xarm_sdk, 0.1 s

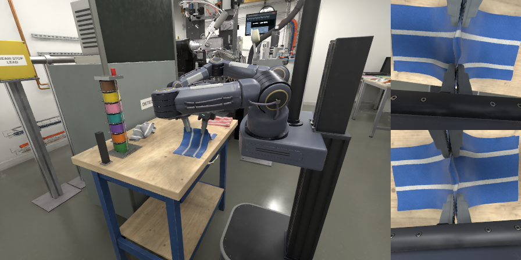R 450 66 897, -29 -2 -96, -6 100 0, 4. L 367 60 897, 20 1 -98, 7 -100 0, 4. Base. Camera 12 847 1247, 42 -83 -37, -90 -44 -3
right.set_servo_cartesian([450.1, 66.3, 897.3, 179.9, -17.0, -176.3])
right.set_gripper_position(30)
left.set_servo_cartesian([367.0, 59.7, 897.4, -180.0, -11.3, 4.1])
left.set_gripper_position(28)
base.move(0.0, 0.0, 0.0)

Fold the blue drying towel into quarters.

right.set_servo_cartesian([450.9, 65.8, 912.3, 179.7, -17.0, -176.5])
right.set_gripper_position(20)
left.set_servo_cartesian([366.8, 59.7, 912.6, -180.0, -11.3, 3.6])
left.set_gripper_position(26)
base.move(0.1, 0.0, 0.0)
